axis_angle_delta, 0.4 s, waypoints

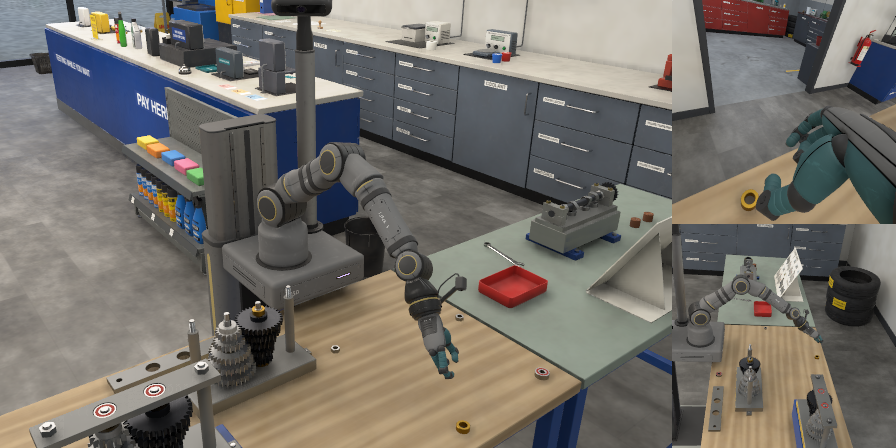R 694 -3 958, 43 32 -85, 59 -81 0, 23, tips 13 15 91, 13 65 91, 5 37 62. Base. Camera 1387 -791 1733, -74 53 -41, 59 81 0

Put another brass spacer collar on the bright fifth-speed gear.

position: 0.8 0.3 -10.5; rotation: -0.06 0.21 -0.98 0.5; gripper: 2.4; thumb: 0.0 -0.1 0.0; index: 0.0 0.0 0.0; middle: 0.0 0.0 0.0
base: 0.0 0.0 0.0
